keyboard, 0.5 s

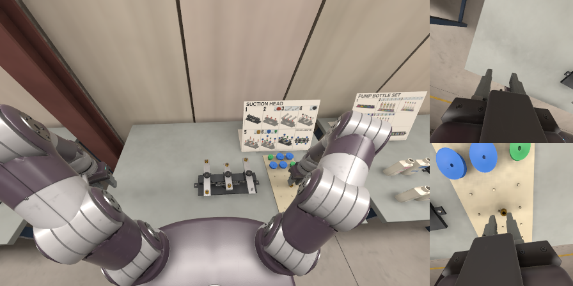R 389 725 336, -1 100 -1, 100 1 4, 24. L -431 593 259, 0 100 -1, 94 0 34, 40. Base. Camera 783, 0 78 63, 100 0 0

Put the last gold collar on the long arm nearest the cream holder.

R> d3 f10 s1
